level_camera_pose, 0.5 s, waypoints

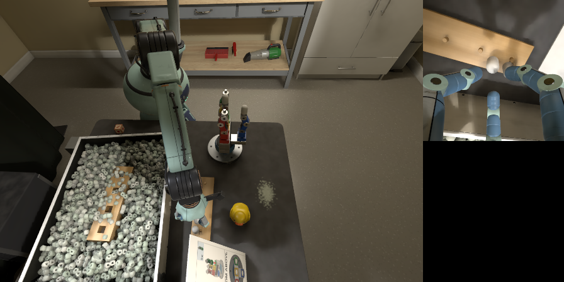R -88 718 216, -1 100 -1, -27 -1 -96, 35, tips 0 -25 147, 22 13 147, -22 13 146. Base. Camera 802, -4 81 59, 100 5 0
R478679304499600499473499404035t500500500i500500500m500500500 B500500500

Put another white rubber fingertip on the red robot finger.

R478688305501600499473499404035i500501500
